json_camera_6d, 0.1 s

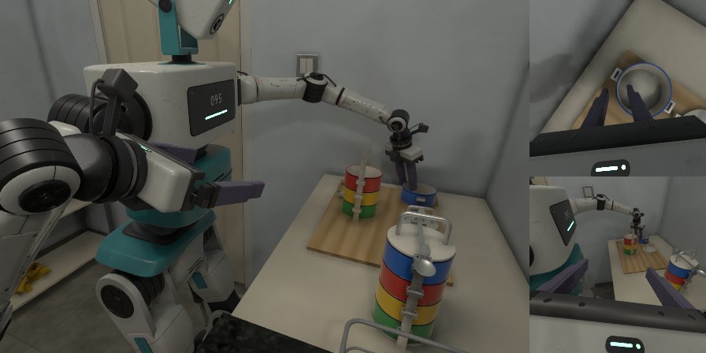R -69 -8 479, 47 0 88, 81 39 -43, 128. L 523 29 1123, 34 81 47, 34 36 -87, 40. Base. Camera 507, 1 -92 -38
{"right": {"position": [-0.069, -0.008, 0.479], "rotation": [0.342, -0.922, -0.183, 0.813, 0.388, -0.435], "gripper": 0.128}, "left": {"position": [0.523, 0.029, 1.123], "rotation": [0.874, -0.461, 0.154, 0.344, 0.361, -0.867], "gripper": 0.040}, "base": [0.000, 0.000, 0.000]}

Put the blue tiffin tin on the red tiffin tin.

{"right": {"position": [-0.069, -0.008, 0.479], "rotation": [0.342, -0.922, -0.184, 0.812, 0.388, -0.437], "gripper": 0.128}, "left": {"position": [0.526, 0.035, 1.127], "rotation": [0.874, -0.460, 0.158, 0.347, 0.364, -0.864], "gripper": 0.040}, "base": [0.000, 0.000, 0.000]}
